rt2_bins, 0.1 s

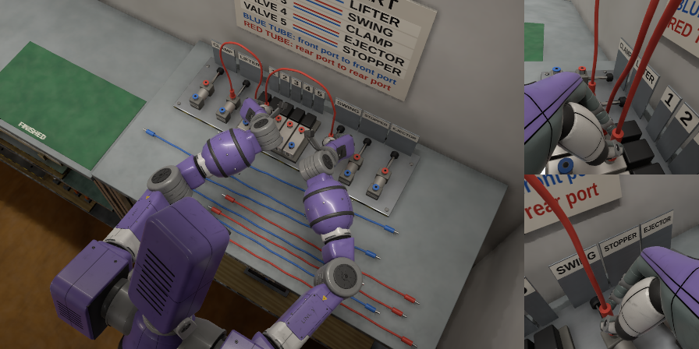R 772 -53 103, 45 51 -73, 71 -70 -5, 2, tips 13 35 125, 16 58 126, 6 45 63, -10 43 56. L 769 167 103, 67 -5 -74, -5 -100 2, 1, tips 13 -35 124, 16 -58 126, 6 -46 62, -10 -43 55. Base. Camera 16 -322 1482, 36 25 -90, 52 -86 -3

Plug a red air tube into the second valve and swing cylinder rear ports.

0 128 128 128 128 128 128 255 128 128 128 128 128 128 128 128 128 128 128 128 128 128 128 128 128 128 255 128 128 128 128 128 128 128 128 128 128 128 128 128 128 128
